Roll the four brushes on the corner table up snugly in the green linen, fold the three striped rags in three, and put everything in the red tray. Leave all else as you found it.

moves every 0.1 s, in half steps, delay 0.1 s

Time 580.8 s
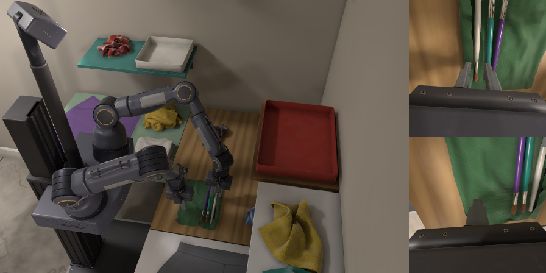C544 R466846493514599497597486480000e449722451 L500843509488599503403488521025e469738558

R499516503 L498510501
R499516503 L499510498
L503506498
L505502497
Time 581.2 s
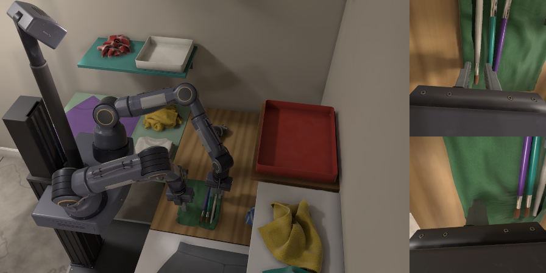C544 R466849493514599497597486480000e450725453 L500845509488599502403488521025e469740558

L505502497
L508502498
L508502498
L505502497
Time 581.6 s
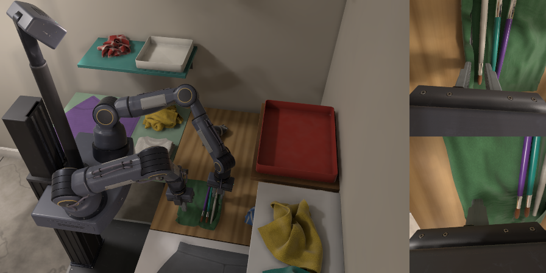C544 R466849493514599497597486480000e450725453 L502846509489599502403488521025e470741557

L505502497
L506502499
L503502498
L503504498
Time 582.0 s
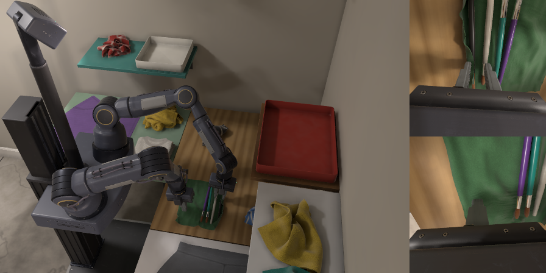C544 R466849493514599497597486480000e450725453 L504846508489599503403488521025e470742556

L503504498
L503502498
L503500498
L504502500
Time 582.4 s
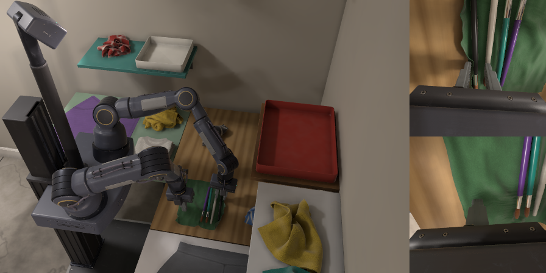C544 R466849493514599497597486480000e450725453 L505847508488599503403488521025e470743555

L504504500
L503504498
L502506499
L502510499
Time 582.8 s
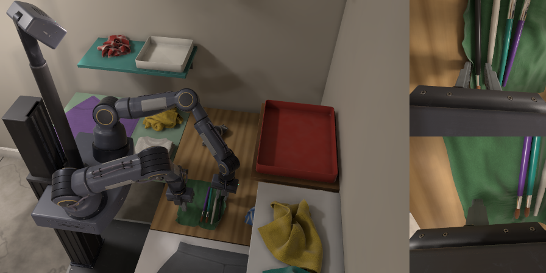C544 R466849493514599497597486480000e450725453 L506847508488599502403488521025e470744555

L506510499
L509510499
L511510498
L511510498
